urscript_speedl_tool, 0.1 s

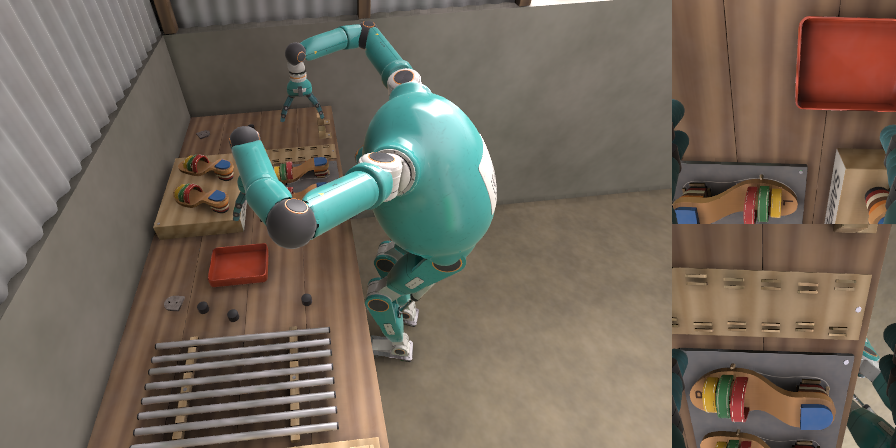R -162 785 1369, -1 100 0, 98 1 18, 126, tips 0 -76 146, 12 74 147, -12 74 147. L -234 756 802, 1 100 0, -100 1 -7, 126, tips 0 75 146, 12 -74 147, -12 -74 147. Base. Camera 956, -3 71 71, 100 4 0

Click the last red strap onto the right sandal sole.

speedl(in_tool([0.010, 0.002, -0.005, 0.01, 0.00, 0.10]), a=5) # right
rq_move(0) # right
set_thumb([0.000, 0.000, 0.000]) # right
set_index([0.000, 0.000, 0.000]) # right
set_middle([0.000, 0.000, 0.000]) # right
speedl(in_tool([0.000, 0.000, 0.000, 0.00, 0.00, 0.00]), a=5) # left
rq_move(0) # left
set_thumb([0.000, 0.000, 0.000]) # left
set_index([0.000, 0.000, 0.000]) # left
set_middle([0.000, 0.000, 0.000]) # left
set_base([0.000, 0.000, 0.00])
